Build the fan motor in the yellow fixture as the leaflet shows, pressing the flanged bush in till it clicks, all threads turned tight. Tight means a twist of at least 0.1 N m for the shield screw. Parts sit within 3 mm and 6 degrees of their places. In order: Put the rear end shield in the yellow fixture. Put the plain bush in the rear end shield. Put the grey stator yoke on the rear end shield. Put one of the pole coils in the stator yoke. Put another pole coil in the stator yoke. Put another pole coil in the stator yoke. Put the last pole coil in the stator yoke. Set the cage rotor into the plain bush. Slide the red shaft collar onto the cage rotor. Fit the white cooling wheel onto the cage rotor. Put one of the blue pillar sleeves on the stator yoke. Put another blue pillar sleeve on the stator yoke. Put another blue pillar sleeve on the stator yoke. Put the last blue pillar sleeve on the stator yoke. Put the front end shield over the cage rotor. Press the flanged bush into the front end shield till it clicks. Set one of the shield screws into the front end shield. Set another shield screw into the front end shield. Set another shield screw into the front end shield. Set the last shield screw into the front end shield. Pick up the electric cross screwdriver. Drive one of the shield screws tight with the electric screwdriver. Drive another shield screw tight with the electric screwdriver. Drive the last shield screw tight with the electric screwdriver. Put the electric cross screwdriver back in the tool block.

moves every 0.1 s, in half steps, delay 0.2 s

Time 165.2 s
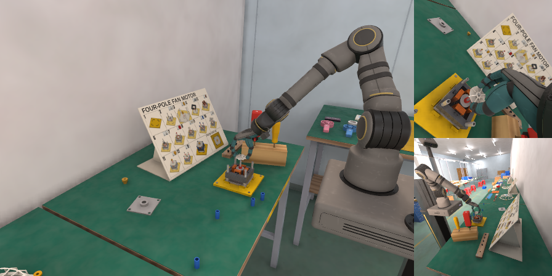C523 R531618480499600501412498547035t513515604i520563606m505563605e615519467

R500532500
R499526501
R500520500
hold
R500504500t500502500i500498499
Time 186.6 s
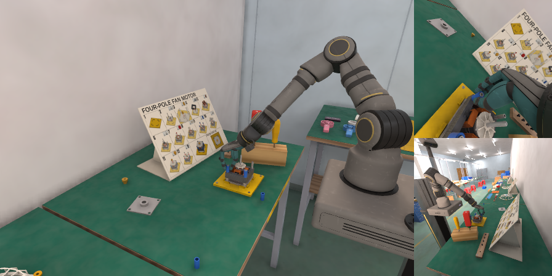C523 R519627476496600497412498548009t512527605i521547606m506548606e601526472

Rt500498500i500503500m500503500
Rt501495500i500507500m500507500
Ri499508499m500507500
Rt501498500
hold
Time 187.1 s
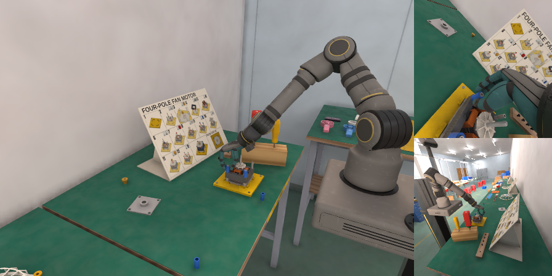C523 R519627476496600497412498548019t512522605i520554606m506555605e601526472

Ri500501500
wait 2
R501480501
R503460500500498500500t500498500i500502500m500502500
R517442491501488499500e519442446
R534442480501476499500
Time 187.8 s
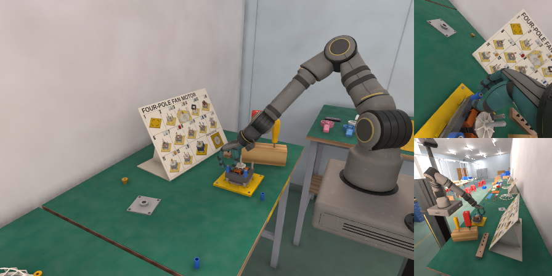C523 R519624476496600497412498547023t513522604i520557605m506557605e601523469

R551460469501466499500
R561484464500460497500
R565502463500458497500
R565508463500456497500
R565510463501456499500
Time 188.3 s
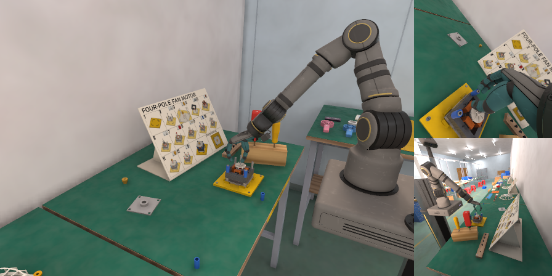C523 R529616470498600498403499525026t513520604i520559605m506559606e609513459

R562510463501456499500
R562514463501458499500
R561518464501458499500
R555532467501460499500
R545544474500462497500
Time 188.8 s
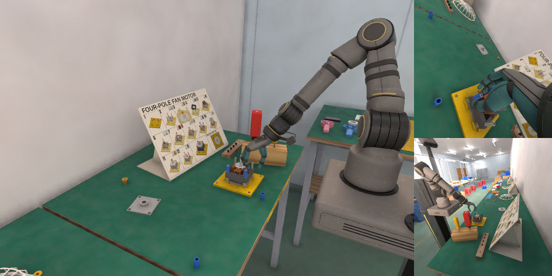C523 R543619462499600499400499493026t513520604i520559605m506559606e620513460

R528550483500470497500
R514544491499478499500
R506530497500488500500
hold
hold
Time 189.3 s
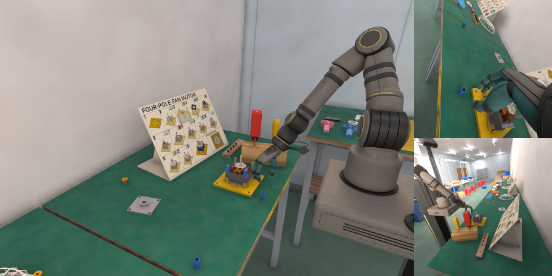C523 R549628458500600499404500472026t513520604i520559605m506559606e622520468

hold
R496508484
R491520469
R488536463
R491548469
R496550482
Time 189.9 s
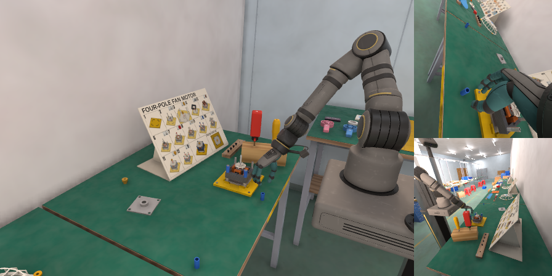C523 R549631455500600500404500471026t513520604i520559605m506559606e621524472

R497544492e500558540
R500528497
hold
hold
hold
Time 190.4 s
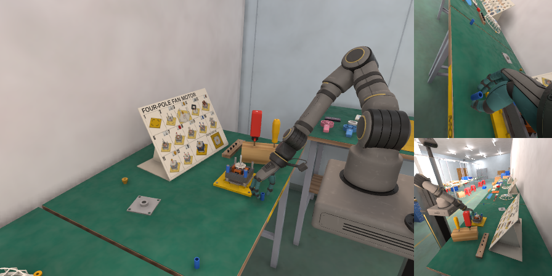C523 R548640451500600500404500471026t513520604i520559605m506559606e621535479

Rt500503500i500497500m499497500
Rt500506500i500495500m499494500
Ri500495500
Rt500505500i500495500m500494500
Rt500504500i500495500m500494500
Rt500504500i500495500
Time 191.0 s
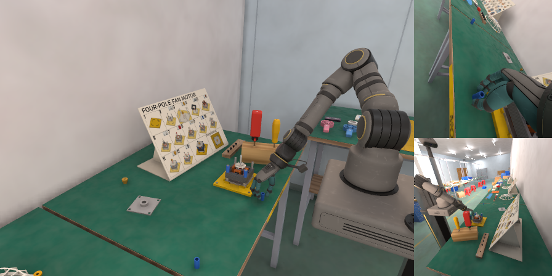C523 R548640451500600500404500471016t513525605i520554605m505554606e621535479

Ri500497500m500499500
Rt500504499i500498499m500498499
Rt500505498i500498499m500497498
R499500501i500497499m500496498
R499502501m500496499
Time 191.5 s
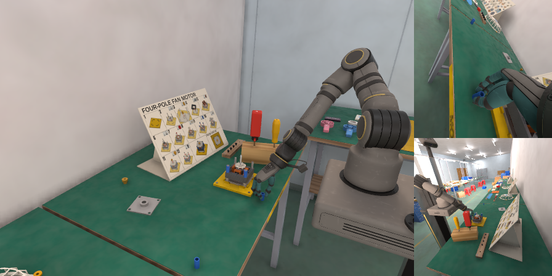C523 R548640451500600500404500471008t513529605i520550605m505549606e621535479

hold
Rt500505499m500497499
hold
hold
R501480504500502500500t500504499i499499500m500498499
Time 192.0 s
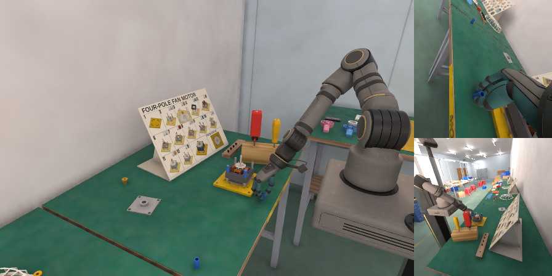C523 R548640451500600500404500471007t513529604i520548605m505548605e621535479

R504462510500506500500
R516446532500514500500
R527442558500520500500i500498499
R540444585500530500500
R546450599499536499500t501505499
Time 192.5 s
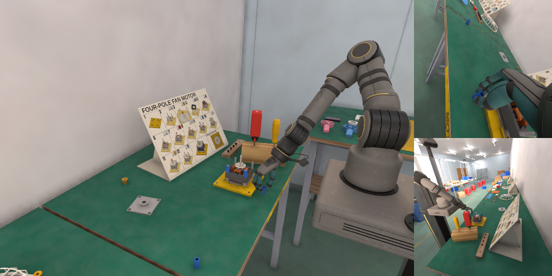C523 R550632456500600500402500478008t513529604i520549605m505548605e625525472

R543454607499540499500
R529456607500542500500t501506499m500497499
R498454602500544500500i499497499
R467452591500544500500t500505498
R431452570500542500500
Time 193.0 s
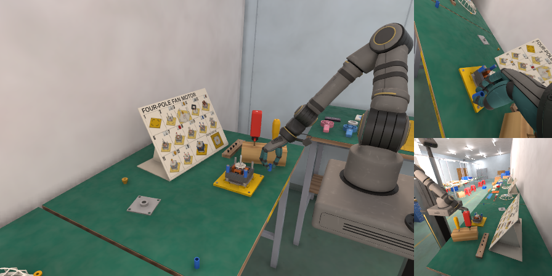C523 R558622478500600499400500508007t514529605i520549605m505548605e630515460

R407456552501542499500
R393462535501540499500
R388470525501536501500
R398484518501530501500
R414500513501524501500
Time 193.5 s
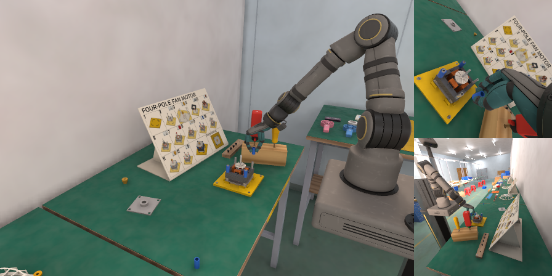C523 R539613490501600499407501537007t514529604i520549605m505548605e609509453

R442518507
R470528504503508500500
R492524503
R499514501
hold
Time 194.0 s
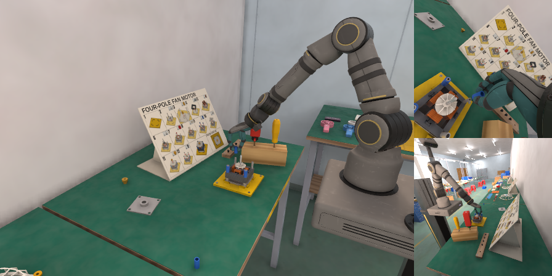C523 R527616491500600500412500548007t514529604i520549605m505548605e597512453

hold
hold
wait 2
R500506500
R501510501
R503516500
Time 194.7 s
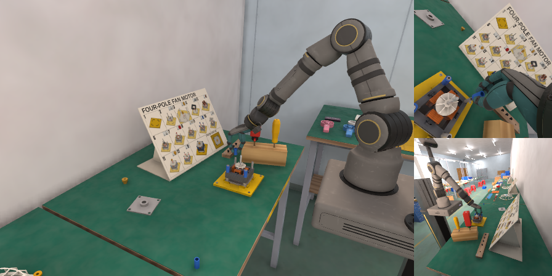C523 R527617491500600500412500548007t514529604i520549605m505548605e598513454

R503516500501500501500
R501514499
R501508501
R499506501
R499506501
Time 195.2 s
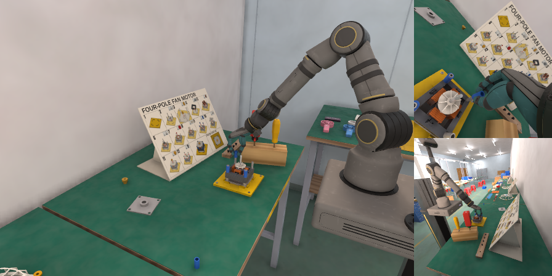C523 R528620491499600501412499548007t514529604i520549605m505548605e599515459

R499506501
R501508501t499505499i500498500
hold
hold
hold
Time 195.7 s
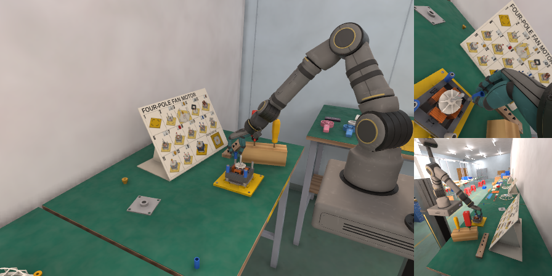C523 R528621491499600501412499548007t513529604i520549605m505548605e599516460

Rt500504499i499499499
hold
hold
R500508500m500498499
R499516499
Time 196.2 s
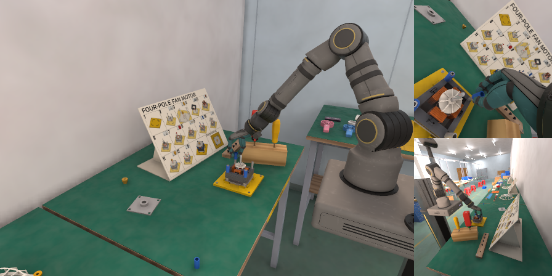C523 R528621491499600501412499548008t513529604i520549605m505548605e599516460

R499522501
R499522501
R500520500
R500516500
R500510500
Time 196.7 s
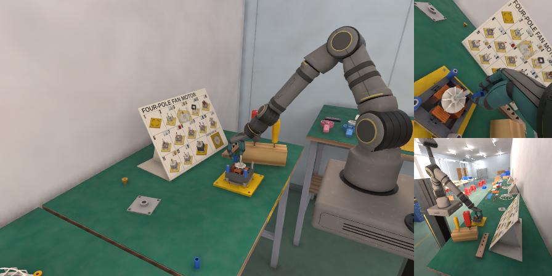C523 R528626491500600500412499548008t513529604i520549605m506548605e599519464

Rt500503499i500499500
Rt500501500m500499500
Rt500499500i500501500m500501500
Rt500499500m500502500
Rt500498500i500502500m500502500
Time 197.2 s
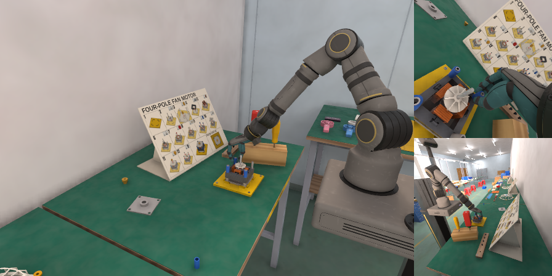C523 R528627491499600501412499548009t513528605i520550605m506549606e599520465

Rt500497500i500503500m500503500
Rt500495500i500506500m500507500
Ri500505500
hold
Rm500501500
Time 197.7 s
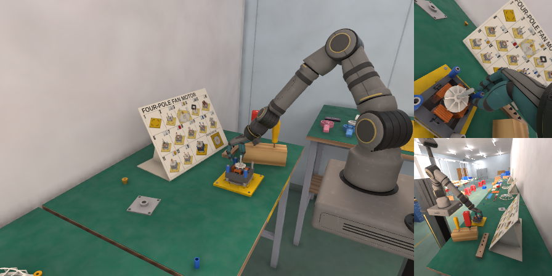C523 R528627491499600501412499548020t513523605i520555605m506556606e600520465

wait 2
R499478501
R499456499t500498500i500502500m500502500
R496428484500496500500
R490414465500490500500t500498500i500502500
R480418432500486500500
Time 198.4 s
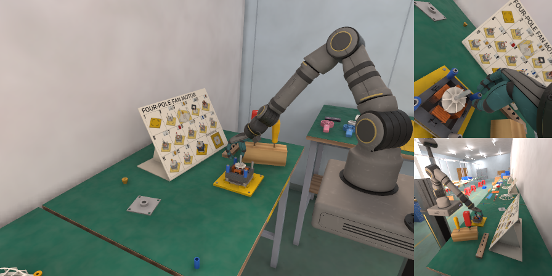C523 R527622491499600501412499548023t513522604i520557605m506558606e599515459

R470434405500482500500
R464460383499480499500
R461478374499478499500
R461492372499476499500
R461498372499474499500
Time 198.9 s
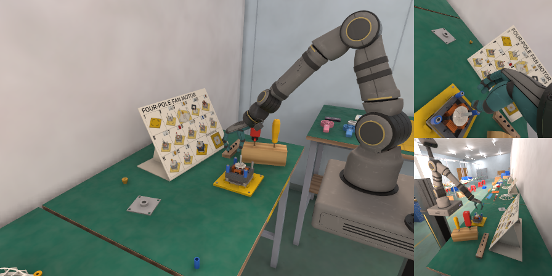C523 R522608473499600501407499537026t513520604i520559605m506559606e597506439

R461498372499472499500
R459498370500472500500
R459498370500472500500
R458500369500472500500
R458500369499470499500
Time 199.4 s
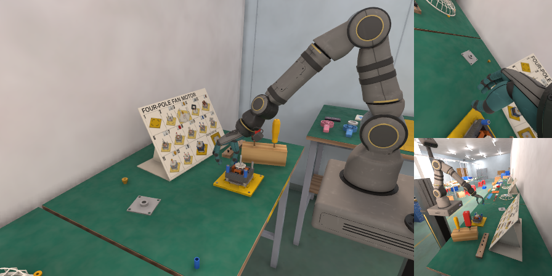C523 R513607445500600501402500518026t513520604i520559605m506559606e593506429

R458500369499470499500
R459498370499472501500
R461500369499472501500
R462508370499474501500
R462520373500474500500
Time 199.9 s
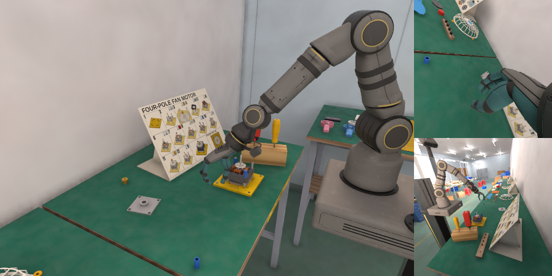C523 R504608417500600500400500497026t513520604i520559605m506559606e587508418

R464540383500476500500
R468560398500478500500
R477576424497482500500
R486580449497486500500
R491572475499490501500
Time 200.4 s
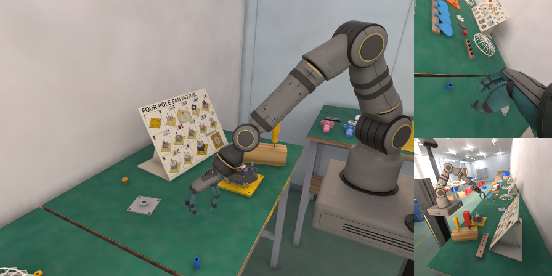C523 R496616391501600501402501478026t513520604i520559605m506559606e576516409

R496558490499492501500
R500536497
hold
hold
hold
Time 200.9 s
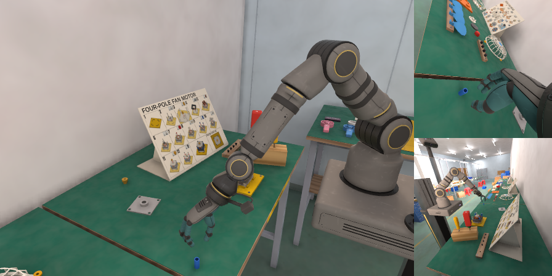C523 R494629386501600500404501472026t513520604i520559605m506559606e568523412

hold
R497510489
R493522476
R493538470499500501500
R494546475
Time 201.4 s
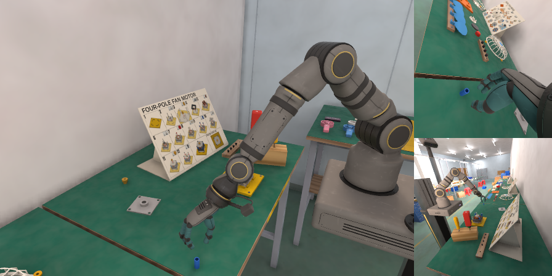C523 R494631384501600500404501472026t513520604i520559605m506559606e567524411

R497548486e472534503
R500540494e476530507
R500524500e485518510
hold
hold
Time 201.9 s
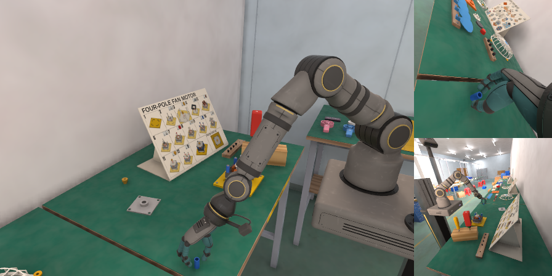C523 R493640380500600500404500472026t513520604i520559605m506559606e562531410

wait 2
Rt500505500i500495500m500494500
hold
Rt500505500i500495500m500494499
Rt500504500i500495500m500494499
Rt500504500i500495500m500494500
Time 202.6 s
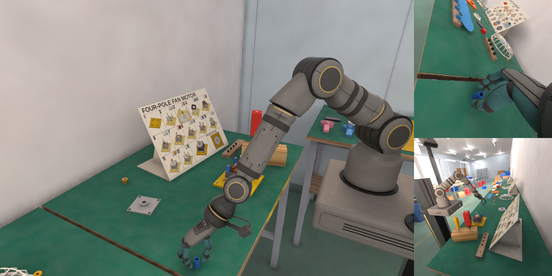C523 R493640380500600500404500472018t513524604i520555605m506554606e561531411

Rt500504500i500495500m500496500
Ri500498500m499500500
Rt500504499i500498499m500499499
Rt500505498m500498499
Rt501506498i499496499m500496499
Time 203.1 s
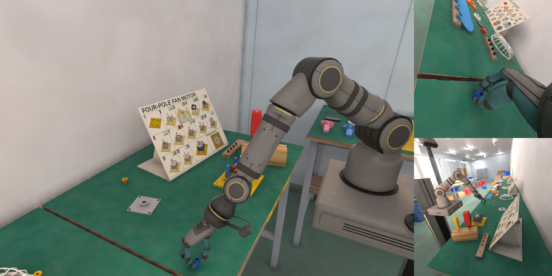C523 R493640380500600500404500472009t513528605i520550606m505549605e562531411

R500500503
R500502503
Rm500498499
hold
R501500501
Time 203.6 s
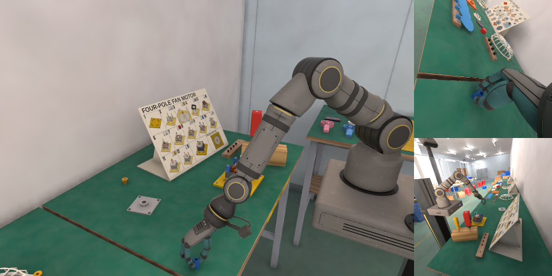C523 R493640380500600499404500472007t513529604i520549606m505547605e561531411

hold
hold
R501480504500502500500
R503458508500504500500
R513436527500508500500
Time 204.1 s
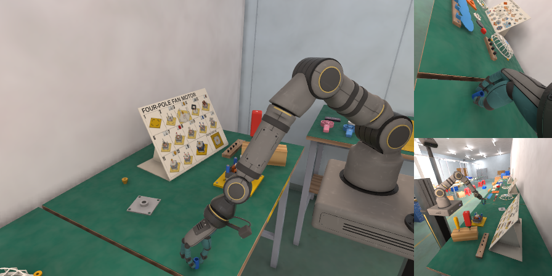C523 R493640380500600499404500472007t513529604i520549606m505547605e562531411

R524426549500512500500
R537430579500516500500
R546442599500520500500
R552456610500522500500
R555468616500524500500
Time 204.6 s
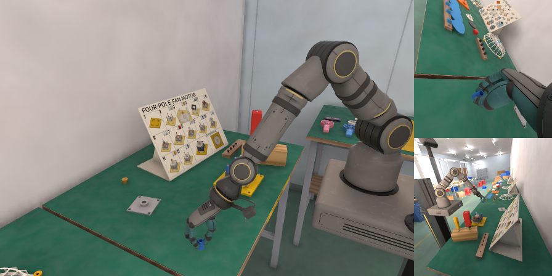C523 R498627389499600499402499479007t513529604i520549606m505547605e572518415

R555474618500524500500
R556478620500526497500
R556480620500528497500
R557480618500528497500
R557482618500528500500
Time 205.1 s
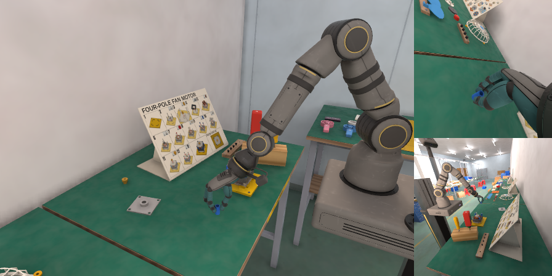C523 R509620414499600499400499498007t513529604i520549606m505547605e583510427

R557480618500528500500
R556480620500528500500
R557480618501528499500
R557482618501528499500
R557482618500528500500
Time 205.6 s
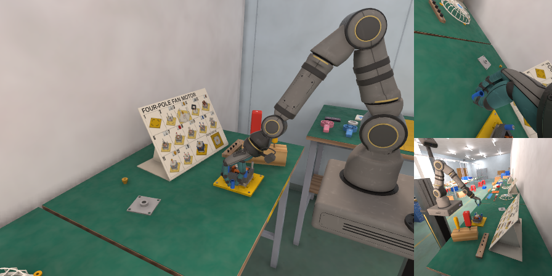C523 R522616440499600499402499519007t513529604i520549606m505547605e595505434

R556482620500526500500
R557482621500526500500
R556486620500522500500
R555490613500520500500
R547502600500518500500
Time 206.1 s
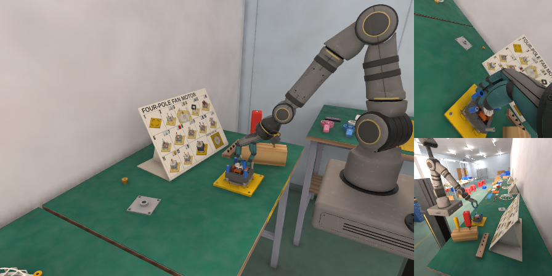C523 R534612465499600499407499538007t513529604i520549606m505547605e606504440

R540512582501514499500
R524526552
R513532527501504499500
R504524510500502500500
R501512501
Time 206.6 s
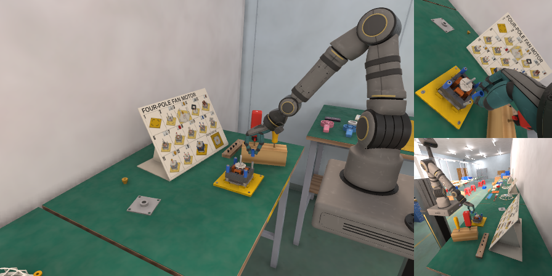C523 R543614483499600500412499547007t513529604i520549606m505547605e610507449

hold
R500500500
hold
R499500501
R499506501499500501500
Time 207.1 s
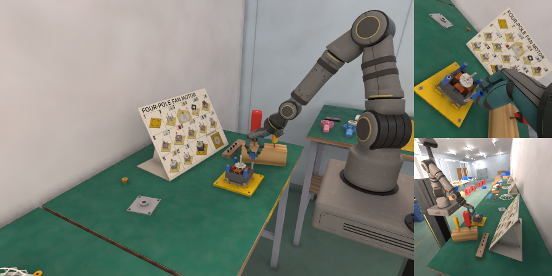C523 R543617483499600500412499548007t513529604i520549606m505547605e609507450

R499510501496500504500
R499514501493500504500
R499514501493500504500
R499514501
R500510503
R500508503
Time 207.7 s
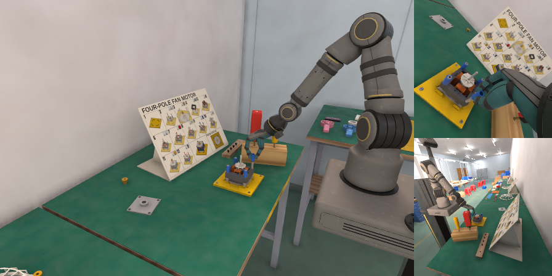C523 R543619483496600496412499548007t513529604i520549606m505547605e610510454

R499506501
R497506500e501504507
R500506500
hold
R500502500
